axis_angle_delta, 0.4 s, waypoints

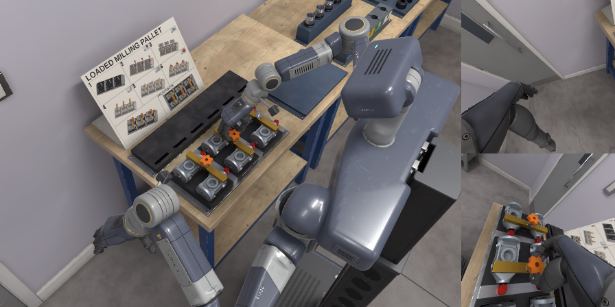R 457 -104 99, 0 -1 -100, 52 85 -1, 28, tips 14 26 124, 24 69 125, 5 68 125, -10 40 62, -21 39 56. L 402 438 272, -14 7 -99, -93 -35 10, 96, tips 15 12 123, 21 -106 124, 4 -106 125, -13 -107 122, -28 -104 102. Base. Camera -4 662 1215, 31 -50 -81, -83 -56 3

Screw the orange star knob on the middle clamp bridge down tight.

right position: -0.1 0.2 0.1; rotation: 0.01 -0.01 -1.00 27.4; gripper: 1.2; thumb: 0.6 3.8 -1.7; index: -0.3 -2.1 -0.7; middle: 0.0 -2.0 -0.8; ring: 0.0 0.0 -0.3; little: 0.0 0.0 -0.2
left position: 0.1 0.1 0.0
base: 0.0 0.0 0.0
